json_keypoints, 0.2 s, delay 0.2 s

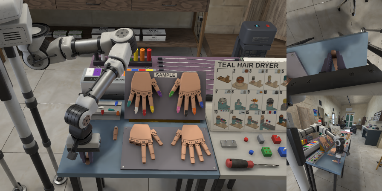R 348 -388 881, 1 0 -100, -95 30 -1, 15. Base. Camera 350 -989 1665, 26 73 -64, 95 -32 2
{"arm": {"points": [346.0, -388.2, 1000.9, 364.5, -393.3, 881.1, 331.0, -382.9, 880.7]}, "base": [0.0, 0.0, 0.000]}

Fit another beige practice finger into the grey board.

{"arm": {"points": [383.6, -403.0, 1041.3, 394.5, -405.6, 921.4, 375.5, -399.0, 921.3]}, "base": [0.0, -0.1, 0.000]}
